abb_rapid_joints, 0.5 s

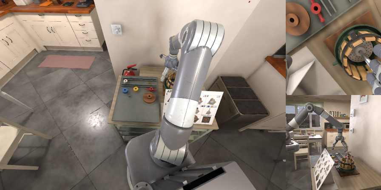R joints 38 36 11 90 -25 64 18, 579 -304 251, 0 0 -100, 49 -87 0, 145, tips 0 -89 176, 30 80 178, 0 79 178, -30 79 178. Torso joints 828. Base. Camera 8 132 907, 55 -20 -81, -34 -94 0
MoveAbsJ [38.5,36.2,11.2,89.9,-25.4,63.7,18.5], vmax, fine, tool0;
g_MoveTo 145.3;
Set_thumb [0.0,-89.2,175.8];
Set_index [30.3,79.9,177.9];
Set_middle [0.0,79.4,178.1];
Set_ring [-30.3,78.8,177.9];
Set_torso [828.2];
Set_base [0.0,0.0,0.0];

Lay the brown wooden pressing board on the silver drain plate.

MoveAbsJ [34.7,34.3,10.9,97.3,-23.1,57.3,26.9], vmax, fine, tool0;
g_MoveTo 116.6;
Set_thumb [0.0,-70.2,176.2];
Set_index [30.3,66.2,177.9];
Set_middle [0.0,67.1,178.1];
Set_ring [-30.3,66.1,177.8];
